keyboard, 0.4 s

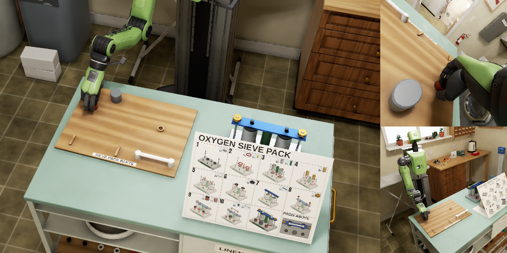R -299 1469 1295, -13 99 -7, -29 -10 -95, 40, tips 15 19 124, 24 74 126, 7 74 125, -10 40 66. Base. Camera 1500, 3 78 63, 100 -4 0

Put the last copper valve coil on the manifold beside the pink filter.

> f1 x10 thumb 0 5 0 index 0 -6 0 middle 0 -4 0
